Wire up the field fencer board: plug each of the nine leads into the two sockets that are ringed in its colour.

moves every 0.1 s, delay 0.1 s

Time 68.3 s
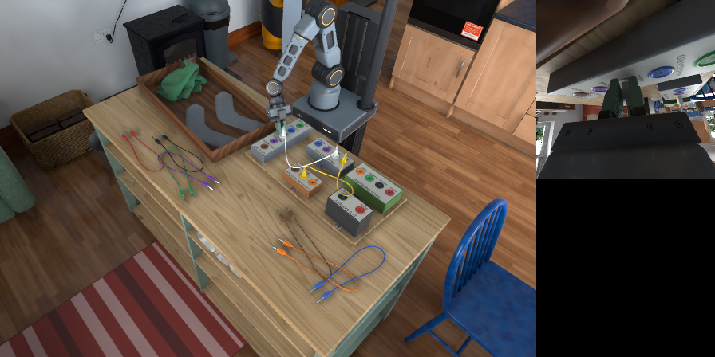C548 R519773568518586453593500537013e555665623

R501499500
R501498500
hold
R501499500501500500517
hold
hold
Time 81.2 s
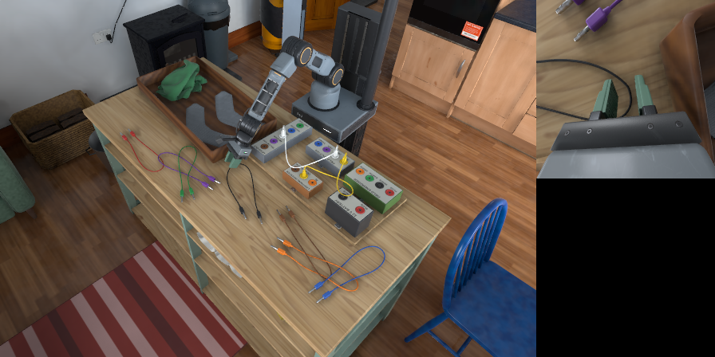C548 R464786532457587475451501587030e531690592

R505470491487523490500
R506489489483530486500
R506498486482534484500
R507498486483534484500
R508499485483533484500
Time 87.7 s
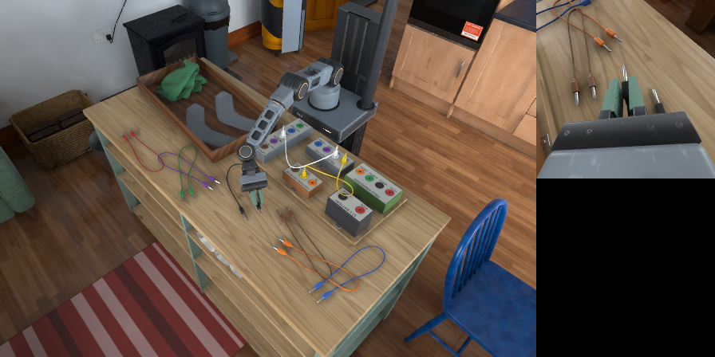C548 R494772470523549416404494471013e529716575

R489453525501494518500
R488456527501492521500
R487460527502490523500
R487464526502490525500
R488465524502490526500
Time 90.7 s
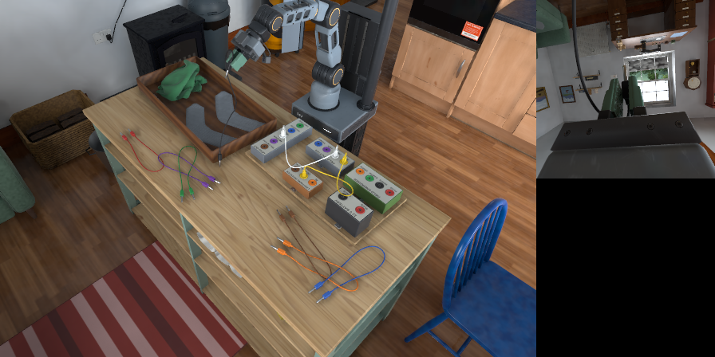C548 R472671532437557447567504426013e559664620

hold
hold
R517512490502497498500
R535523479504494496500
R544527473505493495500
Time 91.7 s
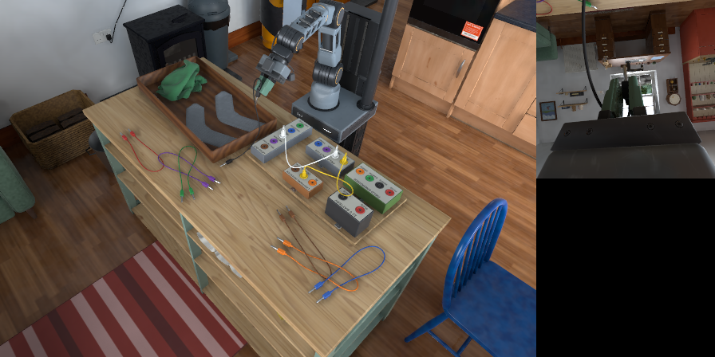C548 R498688517452568446577503436013e563664618

R541528475504496494500
R542528475503497495500
R541526475503497495500
R541527474503497495500
R541527474503497496500
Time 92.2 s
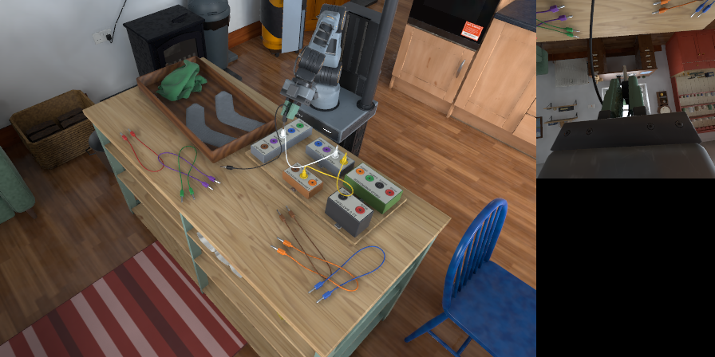C548 R520703503462576448581500441013e565666610

R541526475503497496500
R542526475503497496500
R541526476503498497500
R541527475502498497500
R541527475502497497500
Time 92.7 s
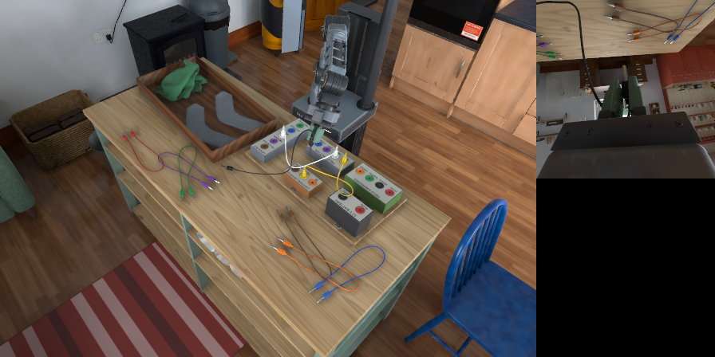C548 R543717490470582451583498445013e568671598

R541527475502496498500
R541527475501496498500
R538530476501496499500
R533533479502496499500
R524537486504497499500
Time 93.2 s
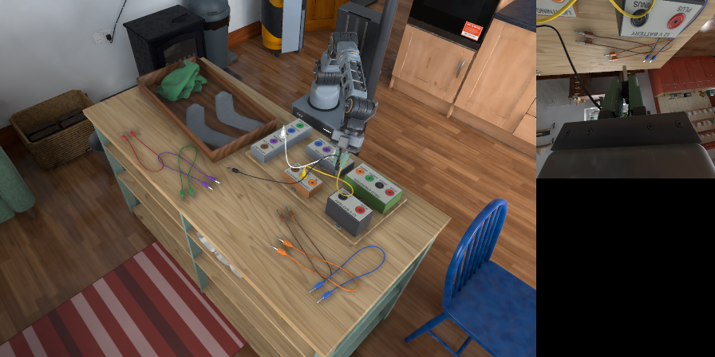C548 R565733476475584452586497450013e575681584

R514537493505498500500
R506527497504499500500
R504516498502499500500
R502507499
R500503500501500500500
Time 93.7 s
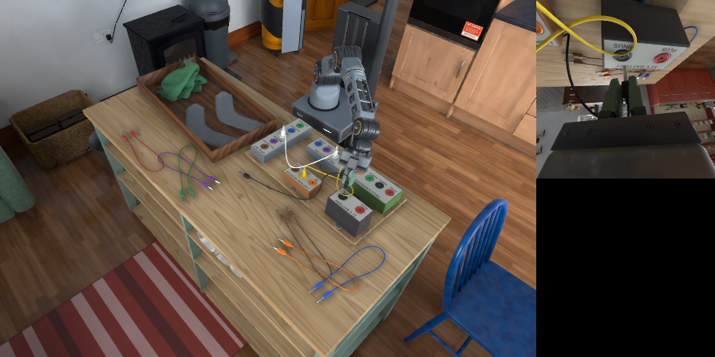C548 R572749472477588457588500453013e578689576

hold
hold
hold
R500502500
R500505499
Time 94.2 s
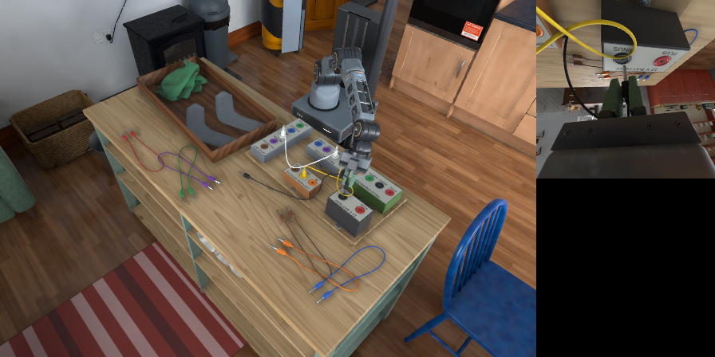C548 R572749471477588458588500453013e578690576

hold
hold
R500500500
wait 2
R499500501
R498501501
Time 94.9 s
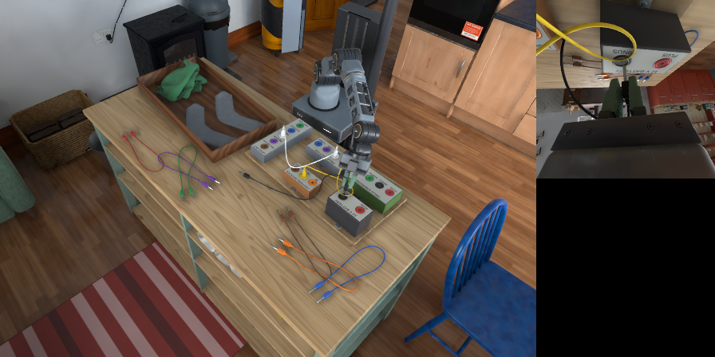C548 R573751471477588458588500453013e578690575

R498504500
R499507501
R500505508
R501501516
R502499520
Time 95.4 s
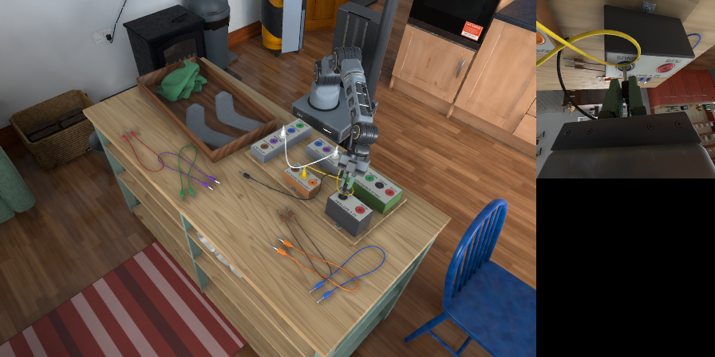C548 R572753474477588458588500453013e577689576

R502500519
R502500519
R502500518
R501500512
R500500502
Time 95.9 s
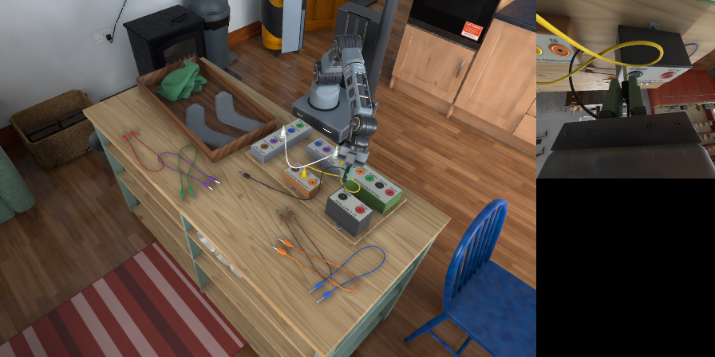C548 R573753483477588458588500453013e578681584

R499496488
R497493477
R497493474
R498494478
R499495485
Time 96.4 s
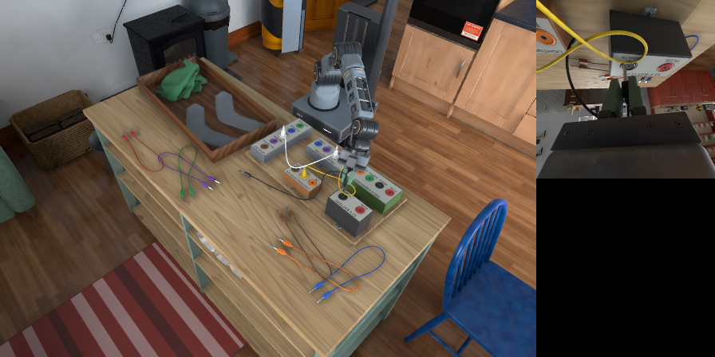C548 R572751475477588459588500453013e578686579

R499497491
R499499496
hold
hold
R500500499
hold
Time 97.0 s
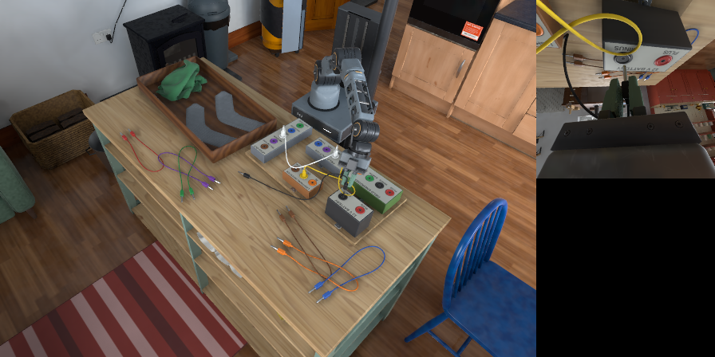C548 R572749471477588458588500453013e577690576

R500500500
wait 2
R500504501498500501500
R500508501497500502500
R501508501
R501507500
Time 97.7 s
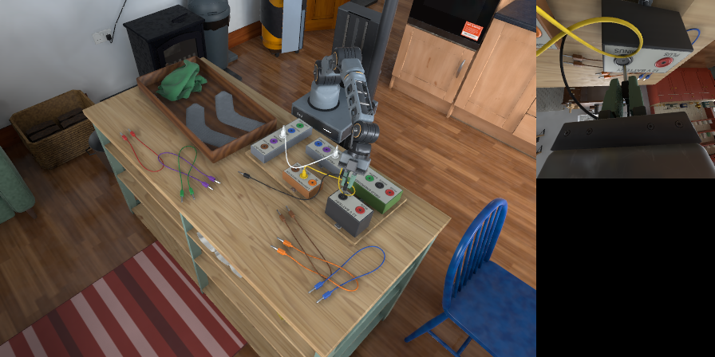C548 R572751471476587456588500453013e578689576

R500509500
R499511501
R500508501
hold
R500500500
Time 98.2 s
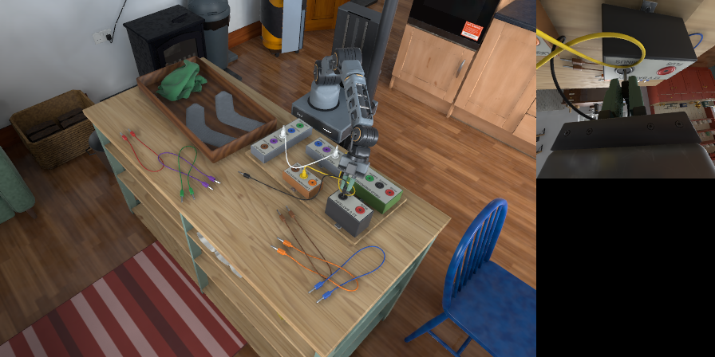C548 R572756472476586456588501453013e578690576

hold
R501502500
R501511500
R501522500
R501525500
R501524500
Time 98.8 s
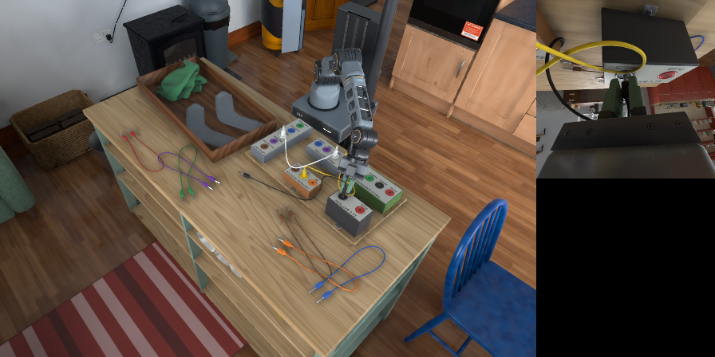C548 R572758472475586455588500452013e578691575

R501524500
R501516500
R501509500
R502504500
R502503500
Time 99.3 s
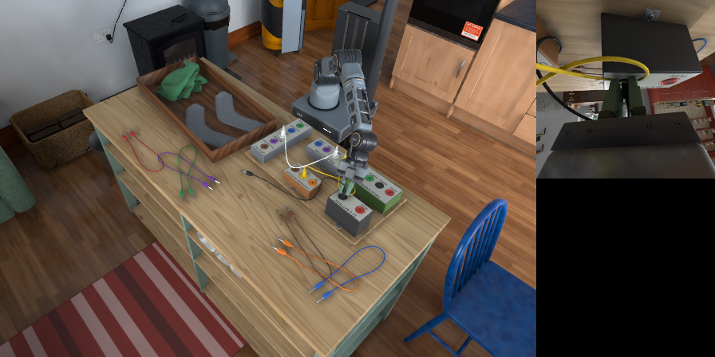C548 R572761472475585454588501452013e578691574

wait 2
R502500500
R502499500
hold
R502499500500499499517
hold
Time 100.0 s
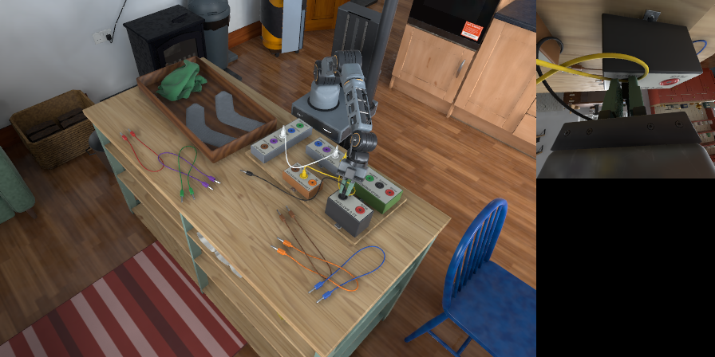C548 R572761472475586456588501452013e578692574

R501499500
hold
hold
hold
hold
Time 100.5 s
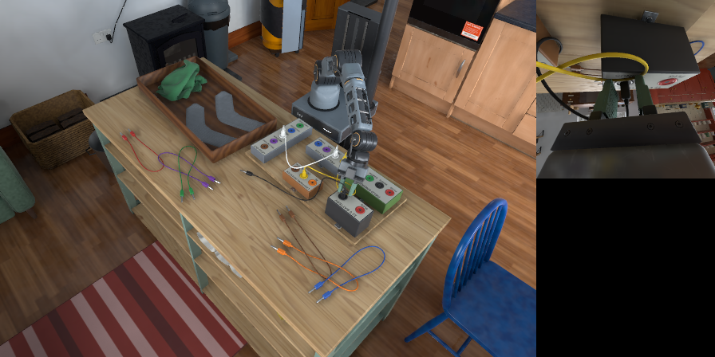C548 R572761472476586456588500453030e578691574

hold
R502478507501500500504
R503456513502499500500
R499445515503498501500
R491451513506496502500
R477466516513491503500
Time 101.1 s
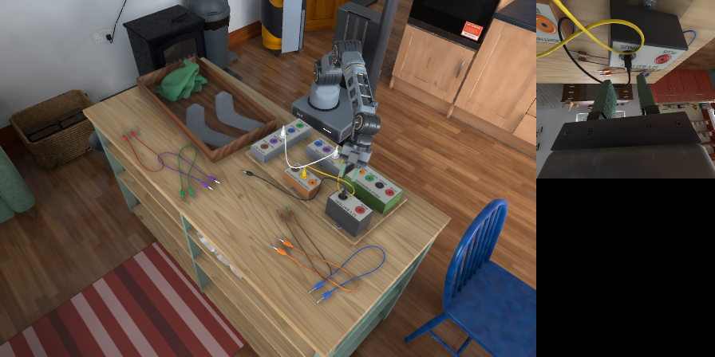C548 R572743476476588458589503455034e578685580

R463483522519486504500
R453499525523483505500
R450508526525481506500
R450513526526481507500
R450514526525481507500
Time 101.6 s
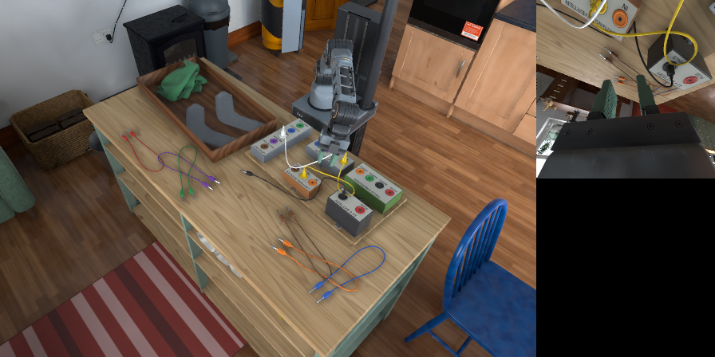C548 R550738489476596487597522488034e570684581

R450515526525481507500
R448514527526482507500
R448515526526482507500
R449517525525482506500
R452521524523482506500
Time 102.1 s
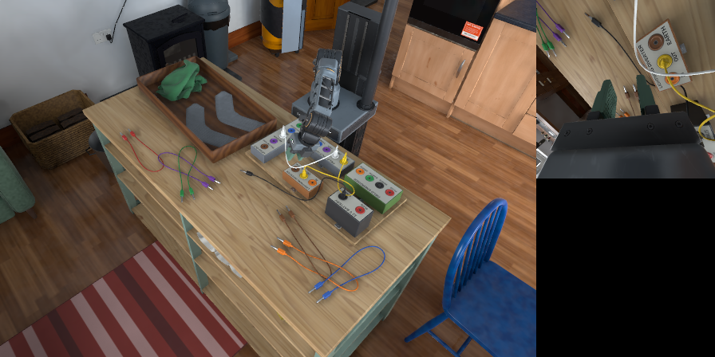C548 R523746503464591521590528534034e561691575

R453525523523483507500
R454529522523483506500
R455531520522484506500
R456531520521484506500
R460531518519485505500
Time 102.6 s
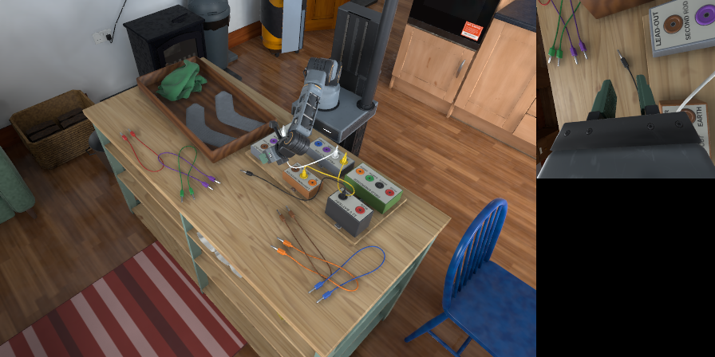C548 R499760515446573542571514569034e553699572

R467532515516487504500
R477530510511491504500
R486523506507494503500
R492513503504496501500
R496506502
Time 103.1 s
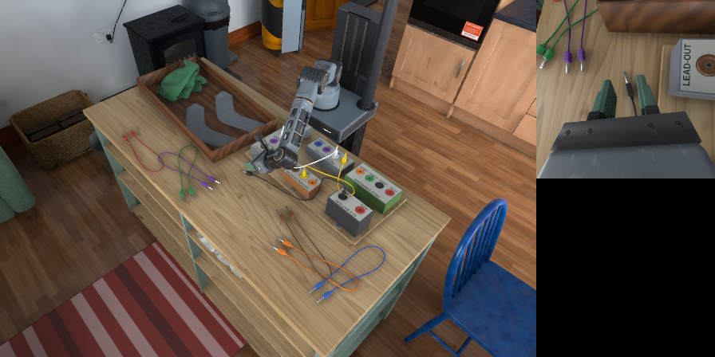C548 R485774521434559546557500582034e547707569

R498503501
hold
R500500500
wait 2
R500514500
R501528500
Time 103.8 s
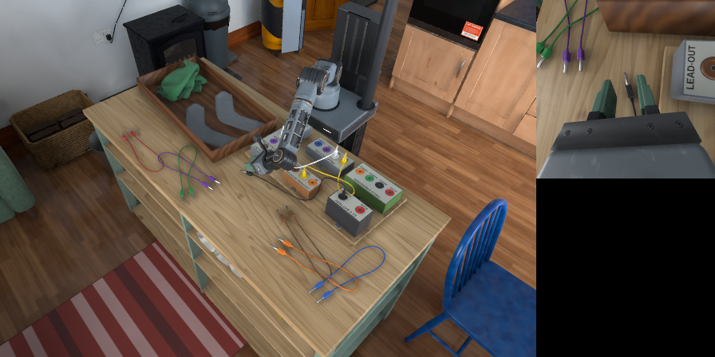C548 R485775521434559546556500583034e546708569

R501529500
R500520500
R500513500
R500510500
hold
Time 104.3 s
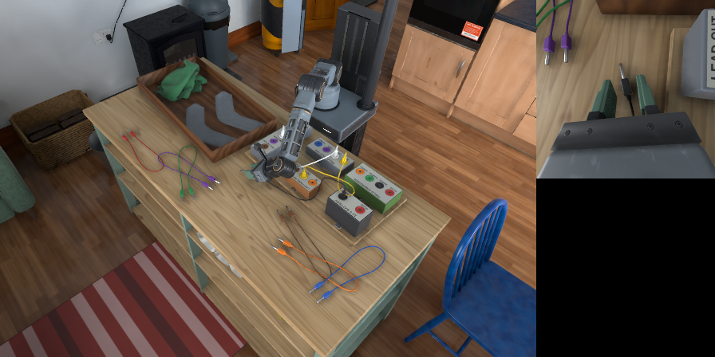C548 R485786521433559546557500582034e546714567

R500502500
R500502500500500500466
hold
hold
hold
hold
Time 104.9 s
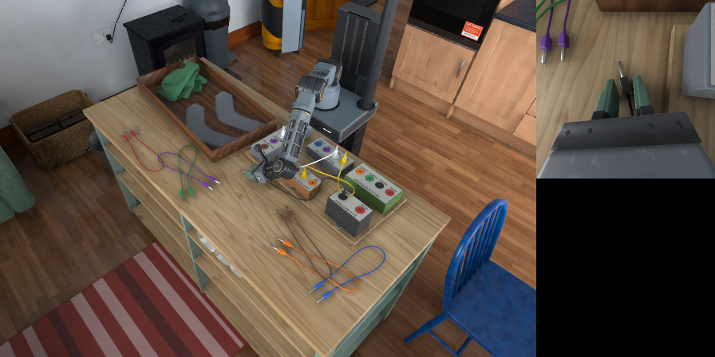C548 R485787522433559546557500582021e546715566

hold
hold
hold
R501479500499500500500
R504456500498501500500
R511444501496503499500
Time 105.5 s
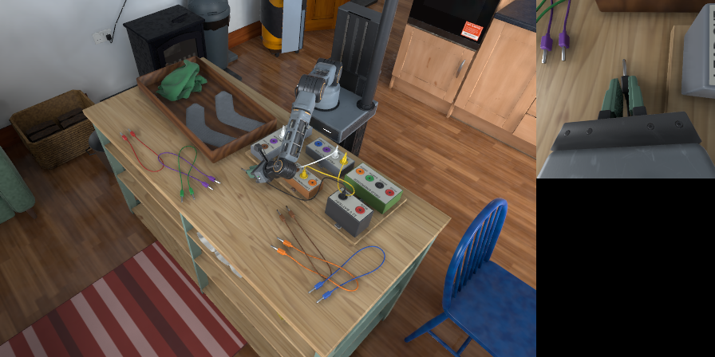C548 R485785521433559546556500583013e546713567

R518448502494504498500
R525451501492506498500
R530454501491507498500
R532455500490508497500
R533456500490508497500
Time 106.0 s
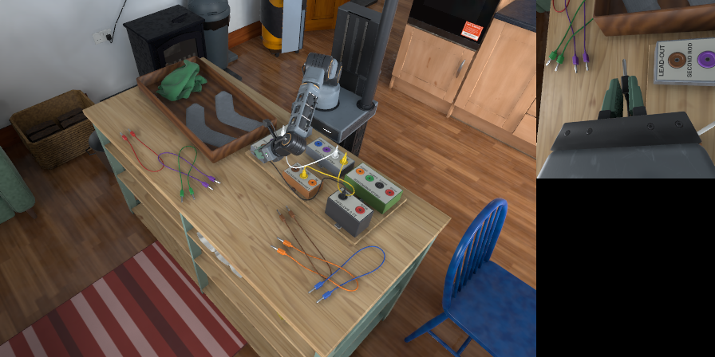C548 R496757522439566543563509577013e553694575

R534456499489508497500
R534456498489508497500
R534458497489508497500
R535458496488508497500
R537460496488508497500
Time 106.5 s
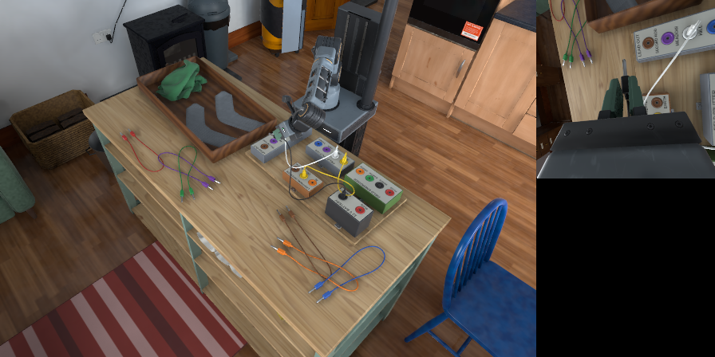C548 R514733521448577536574519564013e560682584

R538460495487509497500
R540463494487510496500
R541465492486510496500
R544468490485510496500
R547472489484511496500
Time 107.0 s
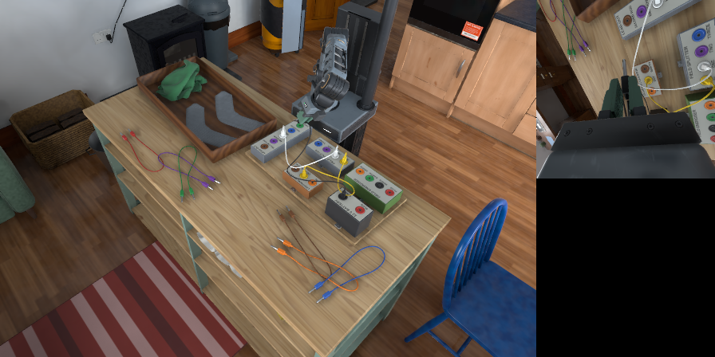C548 R535712518458588524585528545013e567677590

R550479488482512495500
R552485486481513495500
R553495484481513495500
R553505482480513495500
R551516483480513494500
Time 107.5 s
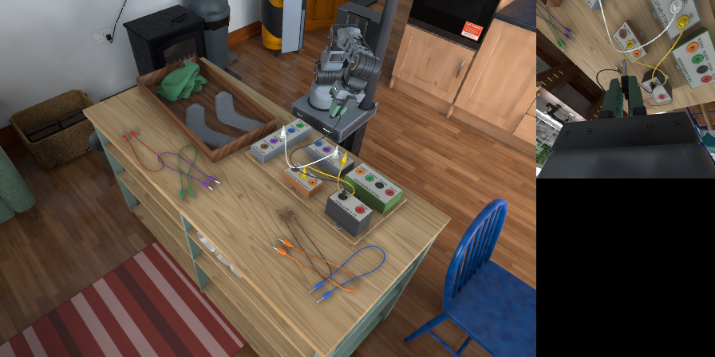C548 R562702511468595502594531514013e575675592

R549523484480513494500
R545530483482512495500
R541535484483511496500
R537539486483511496500
R535540487484510496500
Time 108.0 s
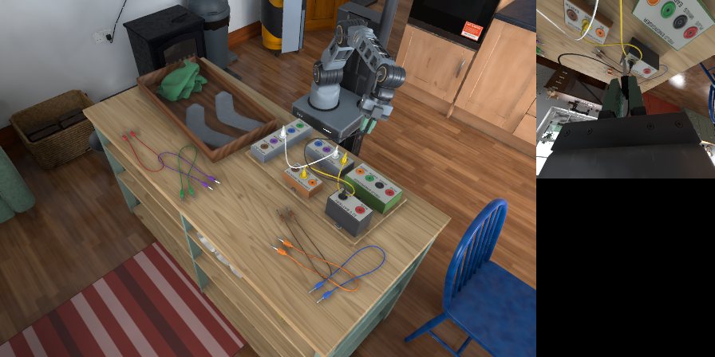C548 R588715502474593476596522482013e582673597

R534543487484510496500
R532545487485510496500
R530545489486509496500
R527546491487508497500
R519545494490506498500
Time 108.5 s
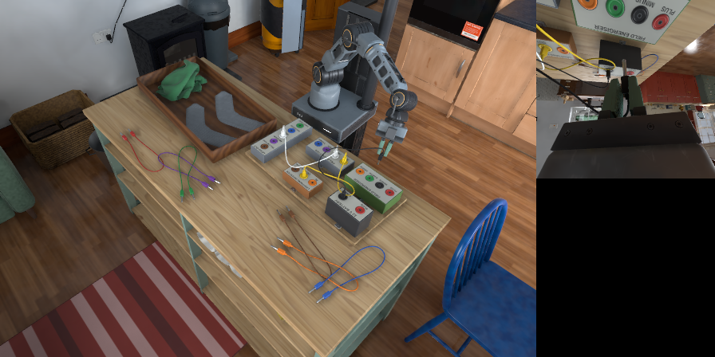C548 R606738495473585455591507459013e589675594

R510541496494503498500
R503529498
R501518500
R501509501500500500500
hold
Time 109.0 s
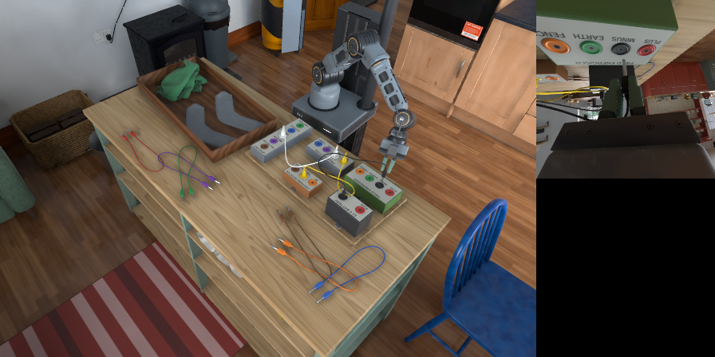C548 R612756493473581448588500453013e594680590

hold
hold
hold
R499503499500500502500
R498507499500500503500
R499508499
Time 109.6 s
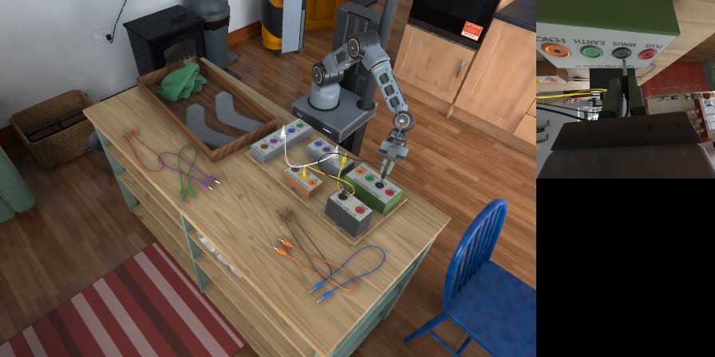C548 R612758493471581448588501453013e594681589

R499508500
R499509500
R500511500
R500507500
hold
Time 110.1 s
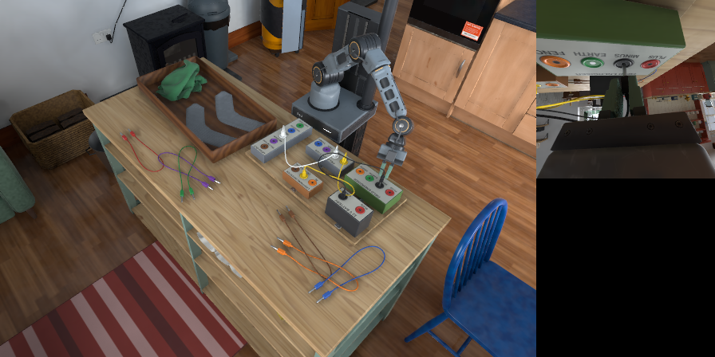C548 R611763493470580448588502453013e595683587

R500500500
hold
R500502500
R500512500
R500522500
R500525500
R500524500
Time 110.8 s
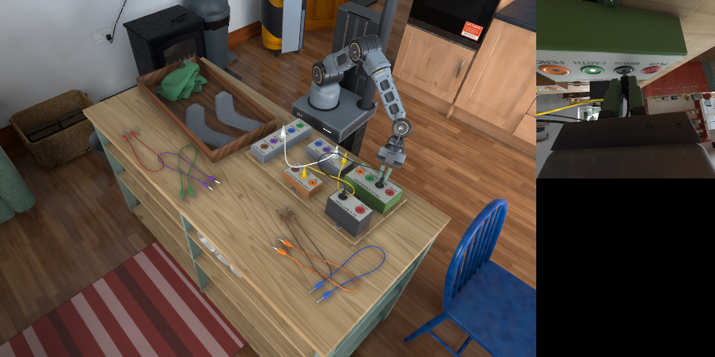C548 R611765493470580447588502453013e596684586

R500522500
R501513500
R501508500
R501503500
R501502501
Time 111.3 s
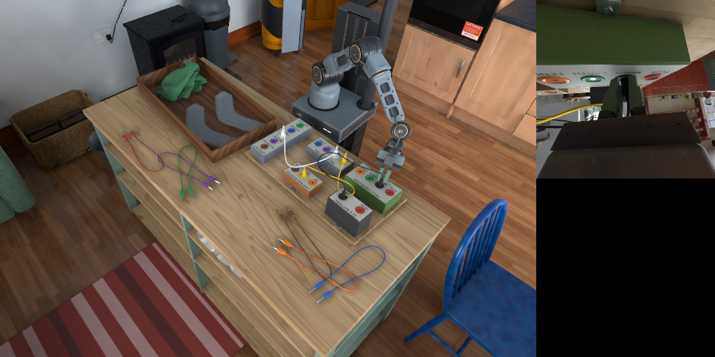C548 R611768493470579447588502453013e596685585

hold
hold
R502500500
R502499500
hold
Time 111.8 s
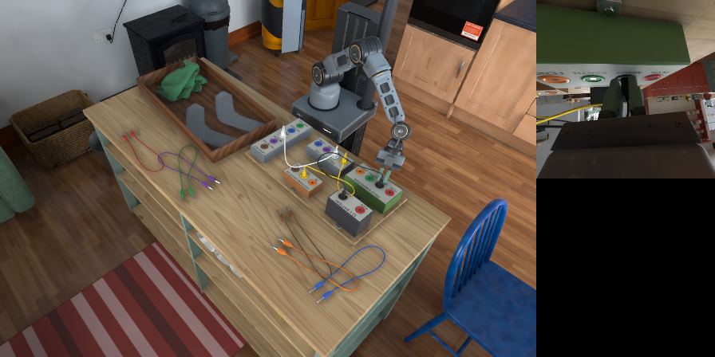C548 R611768493470580448588502453013e596685585

R501499500500500500517
hold
hold
hold
hold
hold
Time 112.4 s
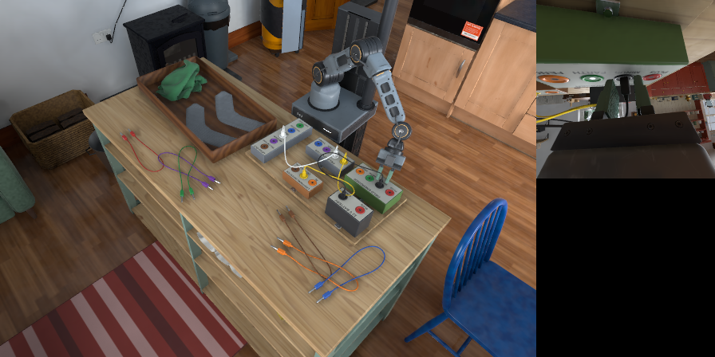C548 R612768493470580448588502453030e596685585

hold
hold
R500479507500501499504
R497460513500502499500
R481459514500506498500
R462472510500510497500
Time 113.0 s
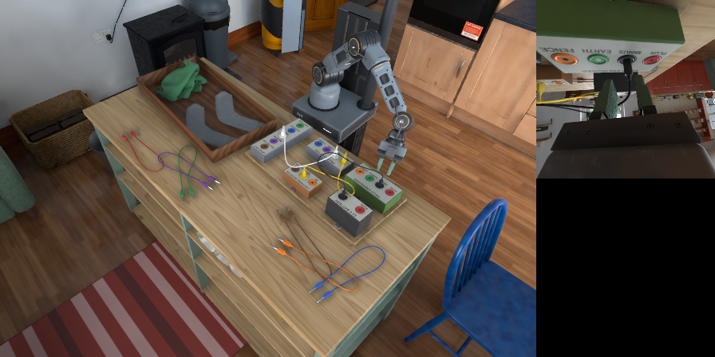C548 R610757496470580448587501451030e595680590

R451484506499512496500
R446489505499512496500
R445491504499513496500
R445492504499513497500
R446493505499513497500
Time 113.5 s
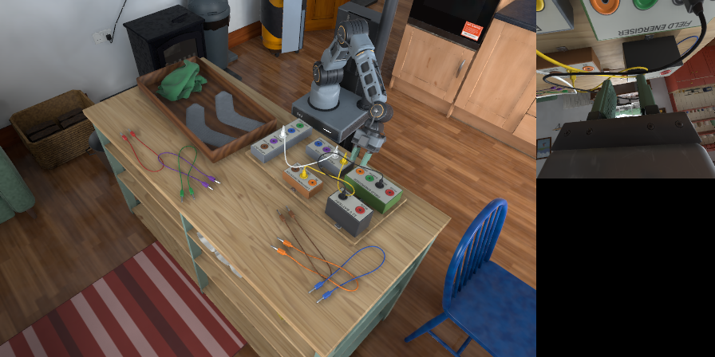C548 R583749499465582455574494433034e583673597

R446494506499513496500
R446495506499513496500
R446496505499513496500
R446497505499513496500
R445498506498514496500
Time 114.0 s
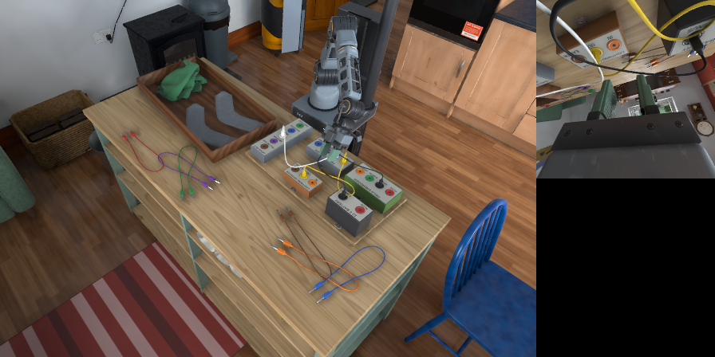C548 R554747502461584462555488417034e574671599

R445500506498514496500
R446502506499514496500
R446503506499514496500
R447505507499513496500
R447507507499513496500
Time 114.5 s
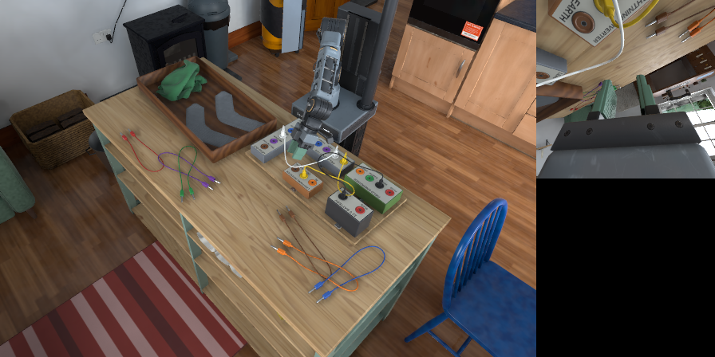C548 R524747506460586470530482406034e564672597

R446509506499514496500
R447510506499514496500
R448511506499514496500
R447513507499514496500
R448514506498514497500
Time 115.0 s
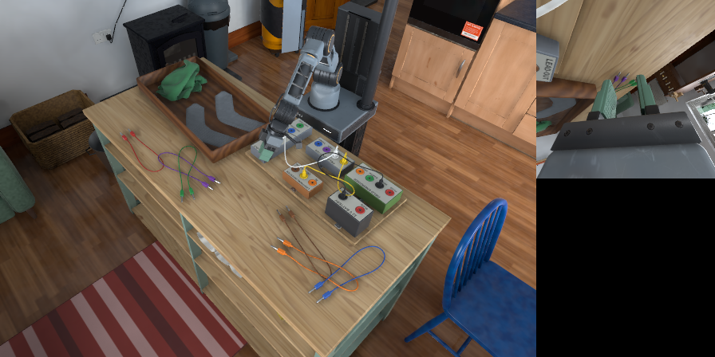C548 R496753509460589479503479402034e552678592

R448516506498514496500
R448517506499514496500
R448518506499514496500
R450519505499514496500
R450520505498514496500
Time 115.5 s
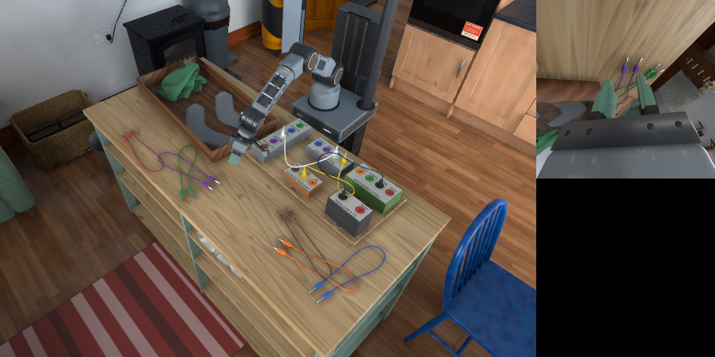C548 R467762512463592487476477406034e537692585

R452521504498513496500
R461523504499511497500
R473524502499508498500
R484518501499505500500
R491510500
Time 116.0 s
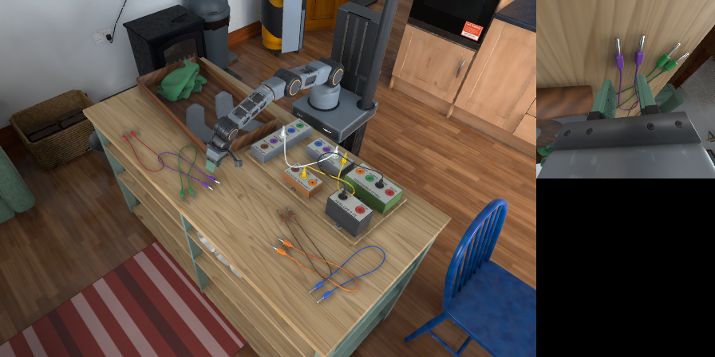C548 R447774514467594493456478413034e522718580

R495504500500501500500
hold
hold
hold
hold
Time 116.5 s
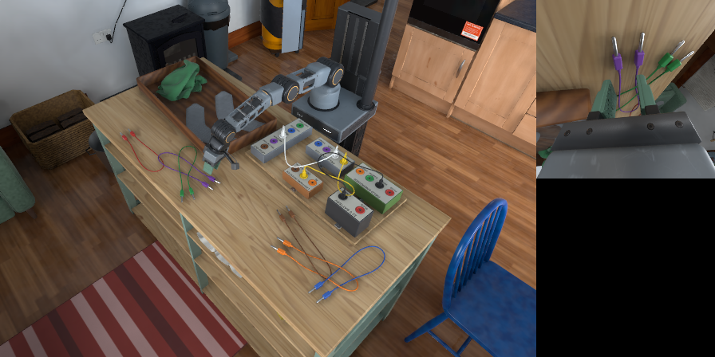C548 R445776515467594493455478414034e520724579

hold
R500514499500500500491
R501528499
R501529499
R500519500
R500512500
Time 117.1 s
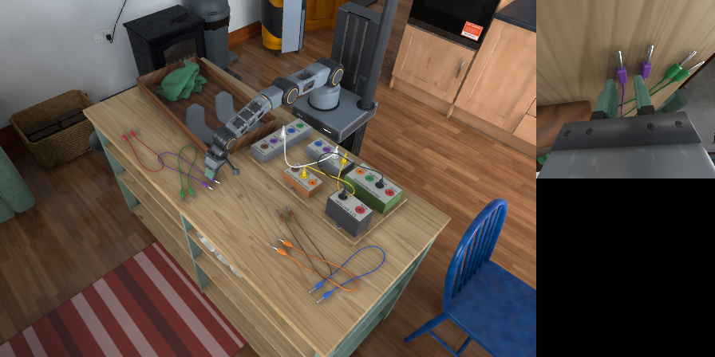C548 R446785514467594493455478414025e520727579

R500509500
hold
R500501500
R500500500500499500475
hold
